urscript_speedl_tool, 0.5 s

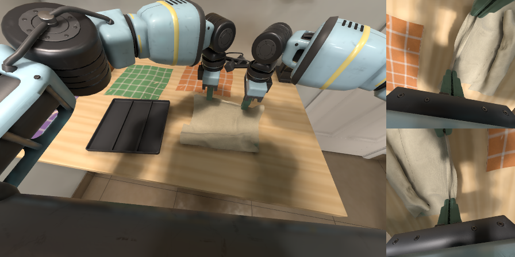R 187 359 353, 1 100 2, 18 -2 98, 2. L 62 353 395, 1 100 1, -18 1 -98, 2. Base. Head 5 55. Camera 430, 0 82 57, 100 0 0

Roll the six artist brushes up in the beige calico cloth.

speedl(in_tool([-0.001, -0.057, -0.063, -0.08, 0.00, 0.00]), a=5) # right
rq_move(255) # right
speedl(in_tool([0.002, 0.065, -0.075, 0.07, 0.00, 0.01]), a=5) # left
rq_move(255) # left
set_base([0.000, 0.000, 0.000])
set_head([0.00, 0.00])
